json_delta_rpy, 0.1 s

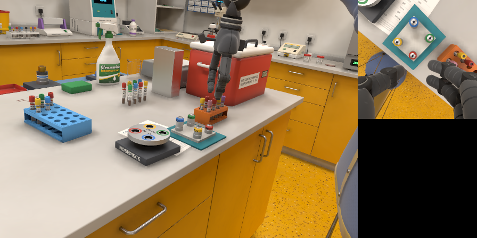R 525 -198 151, 5 2 -100, 41 -91 0, 39, tips 0 -34 176, 15 28 177, -15 28 177. Base. Camera 298 658 380, 34 -87 -36, -91 -40 10

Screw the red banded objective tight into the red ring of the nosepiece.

{"arm": {"position": {"x": 0.0, "y": -0.3, "z": -5.2}, "rotation": {"roll": -0.5, "pitch": 0.7, "yaw": 0.3}, "thumb": {"thumb_x": 0.0, "thumb_y": 1.9, "thumb_z": 0.3}}}
